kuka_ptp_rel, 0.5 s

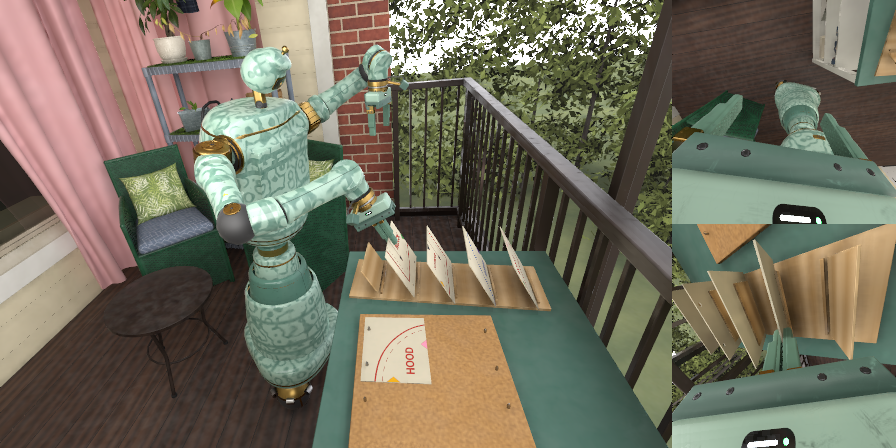R joints 84 42 -75 106 -149 92 110, 581 -160 130, 48 13 -87, -83 -24 -50, 1. L joints 136 51 -97 115 164 -125 109, 394 223 320, 0 0 -100, 0 -100 0, 110. Torso joints 297. Base. Camera 893 -928 654, -46 74 -49, 87 48 -10

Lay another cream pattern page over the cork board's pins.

R: PTP_REL {A1 12.60, A2 1.81, A3 2.10, A4 3.75, A5 7.22, A6 11.30, A7 -3.81}
R: GRIP(0.3)
L: PTP_REL {A1 -0.27, A2 -0.01, A3 0.00, A4 -0.06, A5 -0.24, A6 0.09, A7 -0.13}
SET_torso({t1 0.9})
